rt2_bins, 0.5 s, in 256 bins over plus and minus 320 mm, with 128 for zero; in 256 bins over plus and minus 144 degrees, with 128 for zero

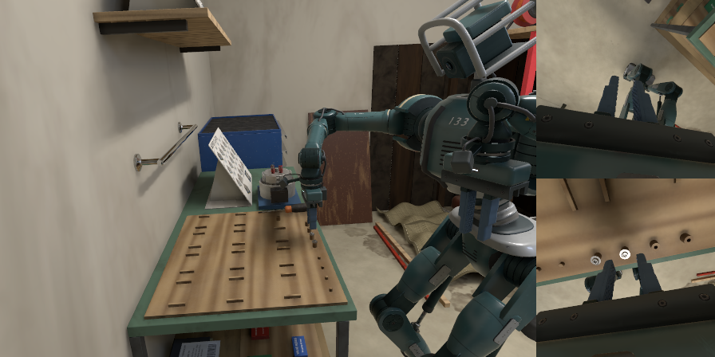R 435 -140 67, -1 0 -100, -10 -99 0, 32. L 298 361 266, -1 0 -100, 30 -95 -1, 21. Base. Camera 703 823 536, -13 -94 -30, -99 16 -5

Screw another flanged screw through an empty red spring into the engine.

0 128 128 119 128 128 128 181 128 128 128 128 128 128 206 128 128 128
